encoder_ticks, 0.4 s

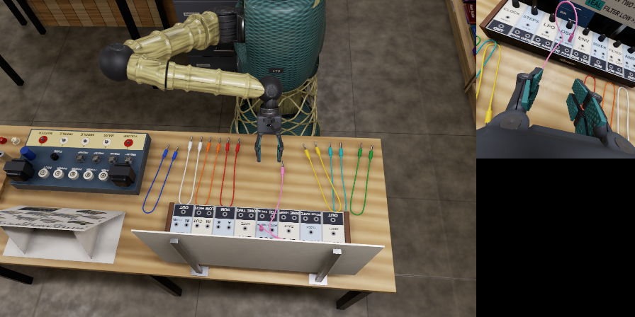R joints 120 34 75 134 70 80 100, 617 -10 1003, 64 2 -77, 5 -100 1, 56. Torso joints 523. Base. Camera 1233 18 2160, -46 -10 -88, -8 99 -7
3412,2438,2904,3567,2841,2956,3181,56,523,0,0,2048

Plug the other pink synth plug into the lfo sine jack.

3371,2382,2952,3398,3193,2969,3031,61,523,0,0,2048
